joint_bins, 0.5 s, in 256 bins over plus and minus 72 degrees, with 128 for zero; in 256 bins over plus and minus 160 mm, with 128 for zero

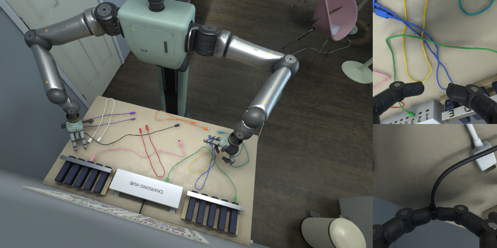R joints 73 62 -98 105 -57 -37 76, 551 -379 19, 39 -18 -90, 62 78 11, 2, tips 0 -12 129, 23 89 139, 0 8 130, -23 80 145. L joints 103 84 -109 111 -70 2 -13, 465 440 137, 20 -15 -97, 63 78 0, 25, tips 0 23 129, 23 -103 129, 0 -20 131, -23 -103 129. Torso joints 769. Base. Camera 768 306 966, -46 -8 -89, -26 96 5

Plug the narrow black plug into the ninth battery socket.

135 134 140 149 112 130 180 0 128 128 128 128 121 132 128 128 128 128 128 128 128 128 128 128 128 128 128 51 128 128 128 128 128 128 128 128 128 128 128 128 129 128 128 128
